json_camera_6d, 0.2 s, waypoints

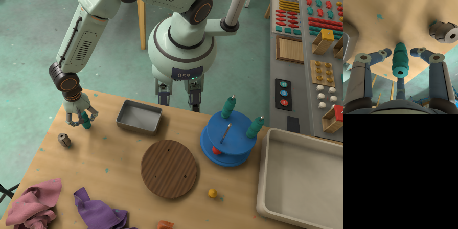R -351 11 1012, -6 52 85, -99 -14 1, 48, tips 0 -32 147, 28 16 146, -28 16 146. Base. Camera 962, 6 -52 -85
{"arm": {"position": [-0.351, 0.011, 1.012], "rotation": [-0.123, 0.843, -0.523, -0.991, -0.136, 0.015], "gripper": 0.048, "thumb": [0.000, -0.032, 0.147], "index": [0.028, 0.016, 0.146], "middle": [-0.028, 0.016, 0.146]}, "base": [0.000, 0.000, 0.000]}

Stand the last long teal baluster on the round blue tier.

{"arm": {"position": [-0.351, 0.012, 1.013], "rotation": [-0.123, 0.843, -0.524, -0.991, -0.136, 0.014], "gripper": 0.048, "thumb": [0.000, -0.032, 0.147], "index": [0.028, 0.016, 0.146], "middle": [-0.028, 0.016, 0.146]}, "base": [0.000, 0.000, 0.000]}
